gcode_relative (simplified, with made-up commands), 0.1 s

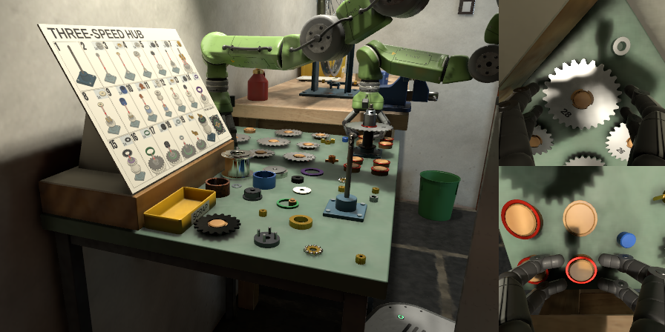R 337 -147 806, 0 0 -100, 93 38 0, 42, tips 19 -29 131, 18 29 131, -18 29 131, -18 -29 131. L 567 271 821, 0 0 -100, 92 -39 0, 119, tips 19 68 147, 18 -68 147, -18 -68 147, -18 68 147. Base. Camera -244 1046 1111, 64 -71 -30, -74 -67 1

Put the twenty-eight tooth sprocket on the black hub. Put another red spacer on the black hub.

T1 G91 G1 X0.0 Y0.0 Z0.0 A0.0 B0.0 C0.0 S32.6
T1 M100 (thumb) 0.0 2.0 0.0
T1 M100 (index) 0.0 -2.0 0.0
T1 M100 (middle) 0.0 -2.0 0.0
T1 M100 (ring) 0.0 2.0 0.0
T2 G91 G1 X0.0 Y0.0 Z0.0 A0.0 B0.0 C0.0 S112.2
T2 M100 (thumb) 0.0 -2.0 0.0
T2 M100 (index) 0.0 2.0 0.0
T2 M100 (middle) 0.0 2.0 0.0
T2 M100 (ring) 0.0 -2.0 0.0
